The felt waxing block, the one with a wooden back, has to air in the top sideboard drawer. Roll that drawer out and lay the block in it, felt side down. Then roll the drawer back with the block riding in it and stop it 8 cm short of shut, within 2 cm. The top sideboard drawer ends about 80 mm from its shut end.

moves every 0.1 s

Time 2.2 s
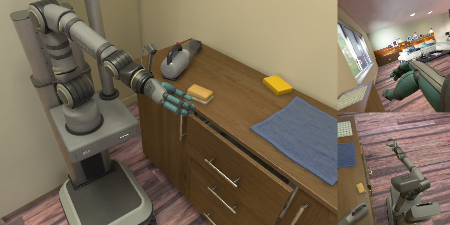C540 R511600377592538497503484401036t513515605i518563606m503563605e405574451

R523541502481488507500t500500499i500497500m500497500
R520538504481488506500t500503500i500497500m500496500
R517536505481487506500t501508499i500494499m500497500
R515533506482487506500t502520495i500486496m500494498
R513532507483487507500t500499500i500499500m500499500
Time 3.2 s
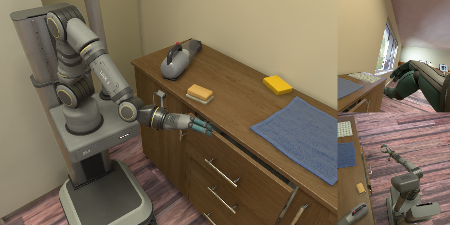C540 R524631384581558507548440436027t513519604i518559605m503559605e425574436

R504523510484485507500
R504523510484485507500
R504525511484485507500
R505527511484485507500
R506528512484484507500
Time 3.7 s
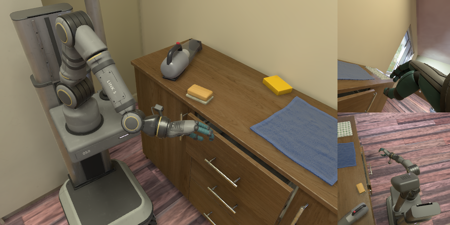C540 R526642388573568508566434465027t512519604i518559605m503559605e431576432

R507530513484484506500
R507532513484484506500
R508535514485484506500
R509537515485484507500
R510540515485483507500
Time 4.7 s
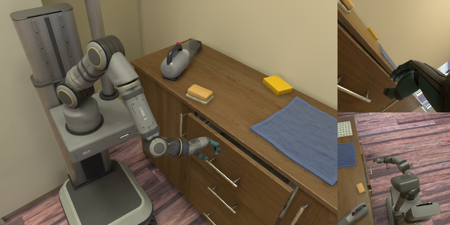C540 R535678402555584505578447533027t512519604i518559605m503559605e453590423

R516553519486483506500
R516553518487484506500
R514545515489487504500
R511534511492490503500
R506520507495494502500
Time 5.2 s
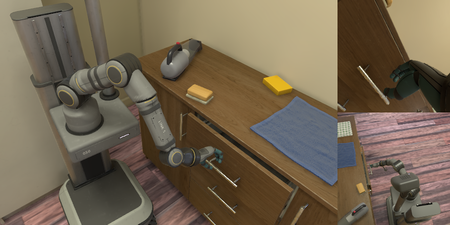C540 R541697409548588501573459555027t512519604i518559605m503559605e464604421

R502509503
hold
hold
hold
hold
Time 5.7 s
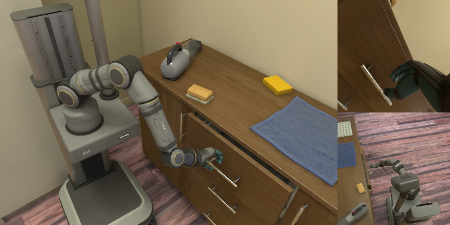C540 R541700409547588501572461558027t512519604i518559605m503559605e466605421

hold
R500498499
hold
hold
R499499499
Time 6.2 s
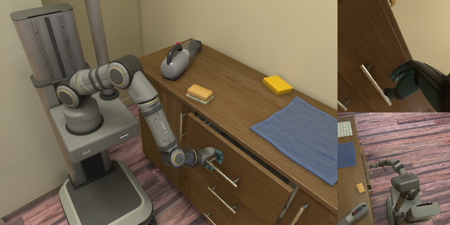C540 R542700409547588501572461558027t512519604i518559605m503559605e466605421

hold
hold
R502505500
R505511501
R511521502
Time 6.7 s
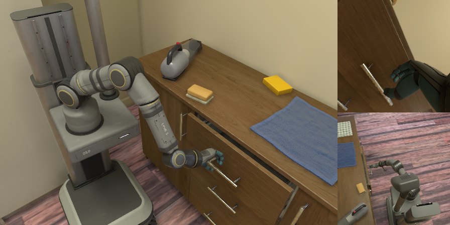C540 R543702409547588501572461558027t512519604i518559605m503559605e466607421

R515529502
R517531502e515532499
R515529501
R512522501
R508516500
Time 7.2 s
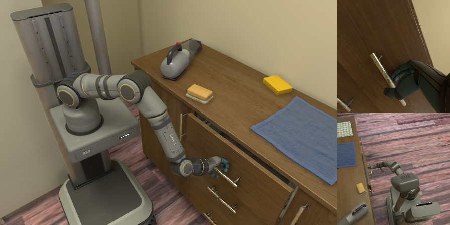C540 R549714410547588501572461558027t512519604i518559605m503559605e472619420

R504509500
hold
hold
hold
Rt500502500i500498500m500498500
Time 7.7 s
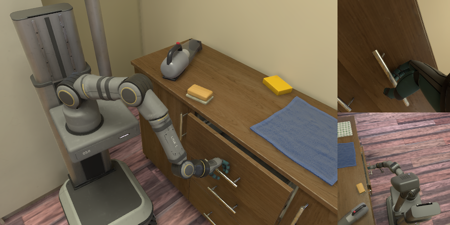C540 R550716410547588501572461558027t512519604i518559605m503559605e472621420

Rt500504500i500496500m500495500
Rt500504500
Rt500504500i500496500m500495500
Rt500503500i500496500m500495500
Rt500503500i500496500m500495500
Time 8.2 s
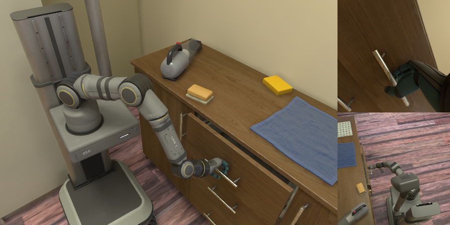C540 R550716410547588501572461558016t513524604i518553605m504552605e472621420

Rt500503500i500496500m500495500
Rt500503500i500496500m500495500
Rt500503500i500496500m500495500
Rt500504500i500495500m500495500
Ri500495500m500495500
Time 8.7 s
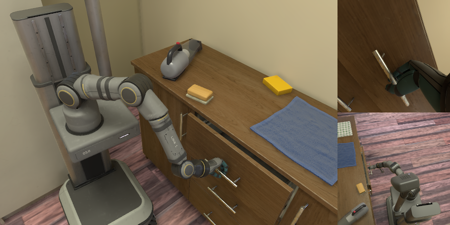C540 R550716410547588501572461558004t513529604i518547605m503544606e472621420

Rt500504500i500495500
Rt500504501i500495500m500499500
Rt500504500
Rt500505500i500499499
R495500495t500506498i499493498m500497499
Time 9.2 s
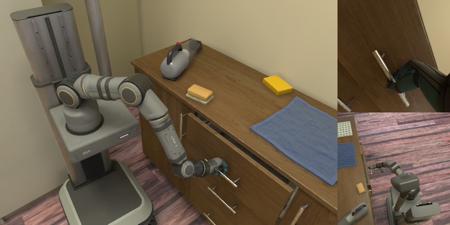C540 R550716411547588501572461558000t513532605i518546607m503543606e472621420

R489500490t502517493i498485494m500493497
R478500481t503527486i497477489m501490494
R469499474t504528485i498476488m501490494
R459499466
R453498461t503525486i498478488
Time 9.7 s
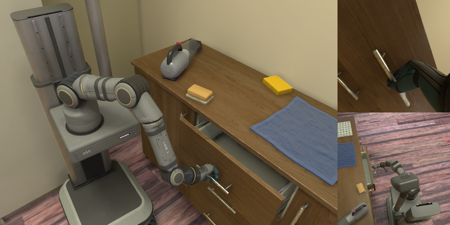C540 R539716402547588501572461557000t514536604i518543606m504539604e470620416

R448499458
R447499456m500493496
R447499456
R448498457e486503479
R452498461m499493496
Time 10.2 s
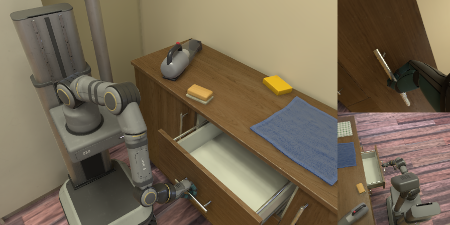C540 R517717384547588501572461557000t513537603i518543605m505539604e463619406

R458498466500499500500
R468498474
R477499481
R487499490
hold
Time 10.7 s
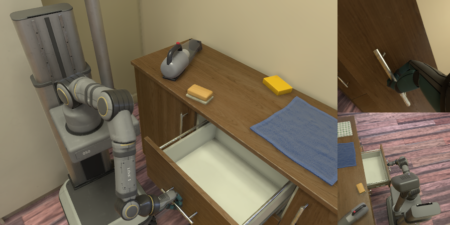C540 R506717375547588501572461558000t514537603i518543605m506538604e459620400

hold
hold
R499498499t501513494i499489495m499496498
R499497499t500499500i500499500m500499500
Ri500501500m500501500
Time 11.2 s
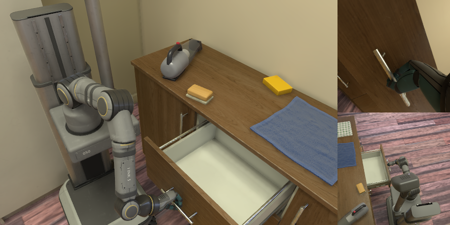C540 R506716375547588501572461558000t515535604i519545606m506539604e459620400

R498497500t499499500i499501500m500502500
R498496500t499499500i500503500m501502500
R497495499t499498499i500503499m501504500
R495490499t499491500i500510498m501512502
R491484499t498484500i500514499m499516501
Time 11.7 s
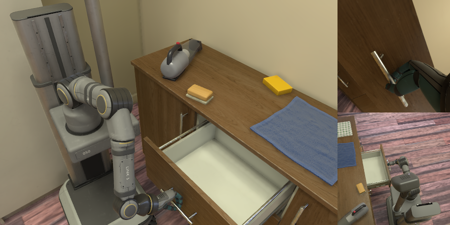C540 R505714374547588501572461558009t514528604i518549605m507549606e459619401

R486471499499500500500t498476499i501518500m497523499
R481459499t499478500i500518501m498518500
R479448501498500501500t500482500i499518500m498518500
R479442503497500502500t500485501i499518500m498517500
R484439511497499503500t500492500
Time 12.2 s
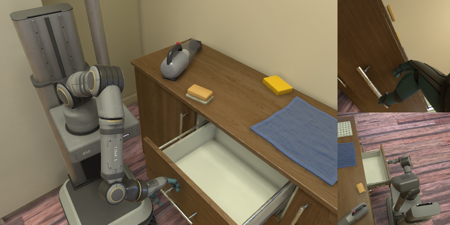C540 R497694375546589498572464559067t512498605i518578606m504577606e454603406

R491440519497498503500
R501445531498497504500
R509452541499496504500
R516461549500496504500
R521469553501496504500
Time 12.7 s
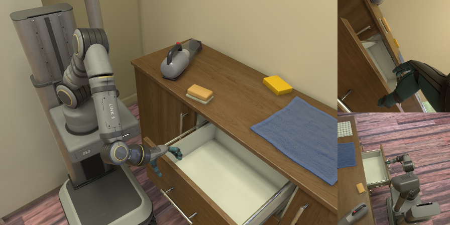C540 R499673390541591497571470563072t512497604i518581606m503581605e443584423

R524476556502495504500
R525480557503495504500
R525483558503495503500
R526484558503496502500
R525486559502496502500
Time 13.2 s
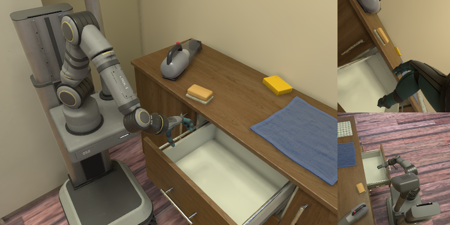C540 R510665416536593503569472567072t512497604i518581606m503581605e435577434

R525487559502496502500
R524488559502495502500
R523489559502495502500
R522490560502496501500
R520490561502496500500
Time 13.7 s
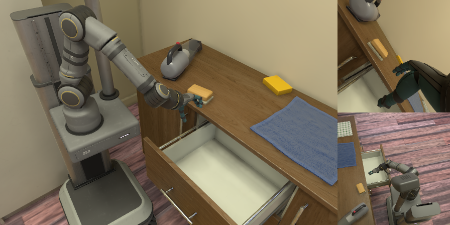C540 R520661440533594507565472570072t512497604i518581606m503581605e432576440

R518490562501496500500
R516489562500496500500
R514489563500496499500
R511489563499496498500
R507489561499496498500
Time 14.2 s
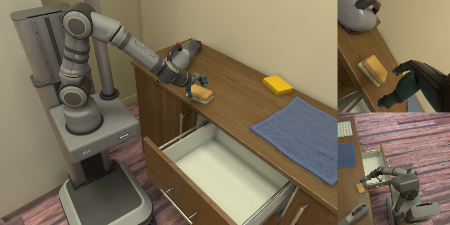C540 R527656470533594508561472575072t512497604i518581606m503581605e432576445

R503490556498497498500
R500491543498498498500
R499493530498498498500
R499495516499499498500
R499498506
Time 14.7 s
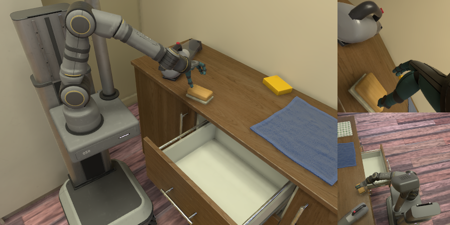C540 R528653486535593507558473577072t512497604i518581606m503581605e432576448

hold
hold
hold
hold
R502504499t500501500i500499499m500499500
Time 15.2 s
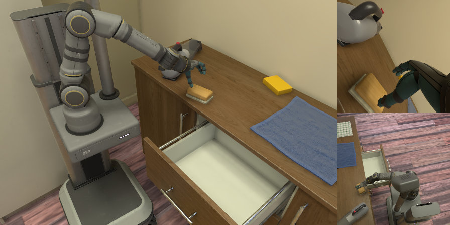C540 R528653486535593507558472577072t512497604i518581606m503581605e432576448

R504511499e509503506
R507523498
R509532498500501500500
R510535498
R508532498
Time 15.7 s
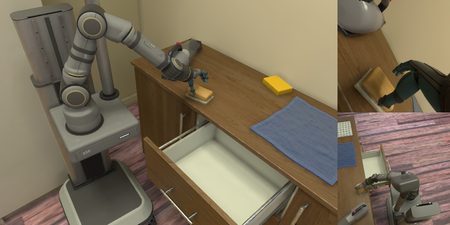C540 R531665486535593507558473576070t512498604i518580605m503581605e439578450

R505525499
R503518499
R501510499
hold
hold
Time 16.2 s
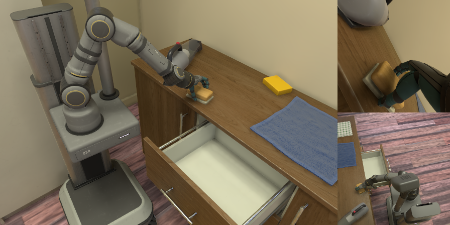C540 R532671486535593506558473576070t512498604i518580605m503581605e445581452

hold
Rt500504500i500495500m500497500
Rt500506500i500493500m500495500
Rt500504500i500493500m500495500
Rt500500501i500493500m500495500
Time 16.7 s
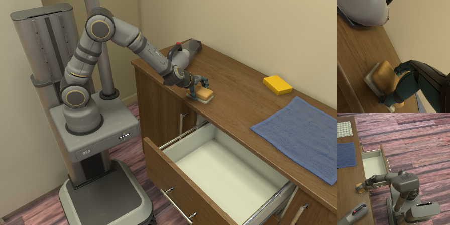C540 R532671486535593506558473576062t512501604i518575605m503576605e445581452

Rt500499500i500498500m500499500
Rt501511501i500495501m500499500
Rt501520500i500492501m500497500
Rt502525499i500487500m500494500
Rt502522498i499486499
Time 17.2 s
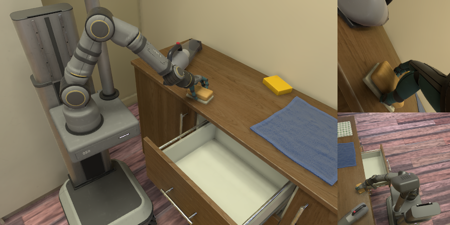C540 R532671486535593506559473576057t512505605i518573605m503575605e445581452

Rm500494499
Rm500494499
hold
hold
R500494499
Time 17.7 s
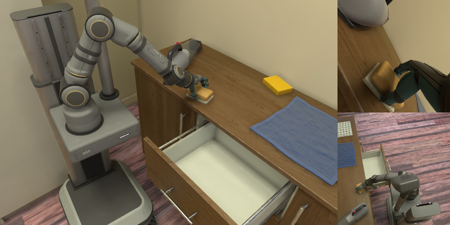C540 R532671486535593506558473576057t511504604i517573605m503575605e445581452

R499487496
R498477485500500499500
R496471472498501498500
R495473455497504497500
R495480444496507497500
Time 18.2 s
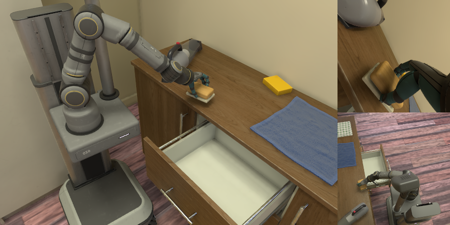C540 R531662478537593504559473576056t513505604i517573605m503574605e438578448

R496491436496510497500
R498500434496513497500
R500509434497515497500
R502514435497517497500
R506521437498518498500
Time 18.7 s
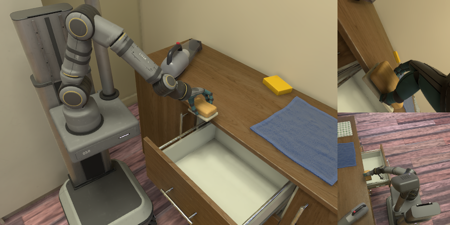C540 R531663447541591490573474563056t513505604i517573605m503574605e435576444

R510526440499520499500e525510498
R515532444500521500500
R519537450501522500500
R522543456502523501500
R524548462503523501500
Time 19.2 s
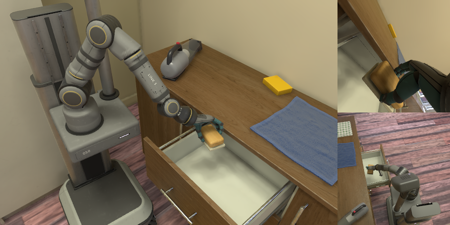C540 R539679424536591479589473536056t513505604i517573605m503574605e449583443

R525553468504521501500
R526556474504520501500
R524559480504517501500e544551509
R522561486504515501500t500520499i500487499
R519562490503512501500
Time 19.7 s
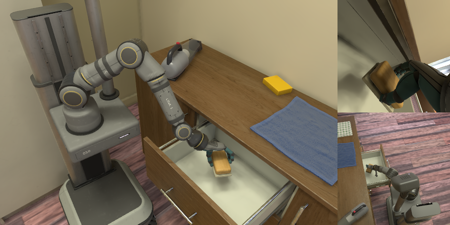C540 R549705413527593476596474509056t513505604i518572605m503574605e469603445

R515560494502510501500
R511553497502506501500
R507543500501504500500
R504531501
R502522502
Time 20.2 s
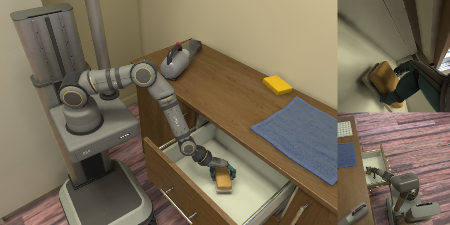C540 R553725412524594476597475501056t512504605i518572605m503574605e477622446

R501514501
R500510501
hold
R500502500
hold
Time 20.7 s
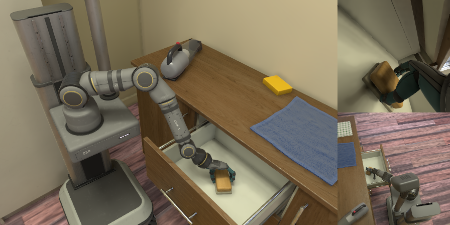C540 R553729413524594476597475501056t512504605i518572605m503574605e478626446

hold
hold
hold
hold
hold
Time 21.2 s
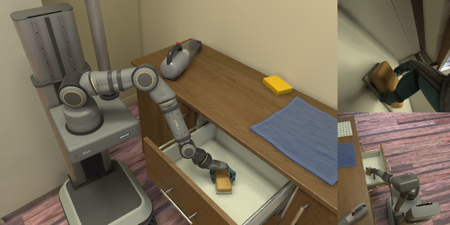C540 R553729412524594476597475501056t512505605i518572605m503574605e478626446

R499500500
hold
hold
Rt501510500i500494500m500498500
Rt501500500i500499500m500499500
